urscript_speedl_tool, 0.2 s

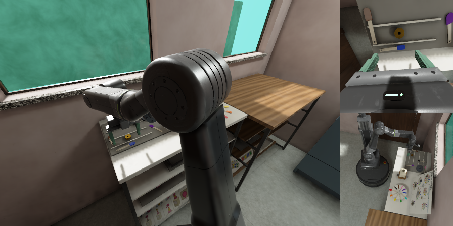R -194 428 451, 2 100 0, 85 -2 53, 102. Base. Head 42 34. Camera 496, 0 55 83, 100 0 0

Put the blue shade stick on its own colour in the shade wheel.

speedl(in_tool([-0.004, -0.049, 0.075, 0.03, 0.04, -0.20]), a=5)
rq_move(19)
set_base([0.000, 0.000, 0.00])
set_head([0.00, 0.00])
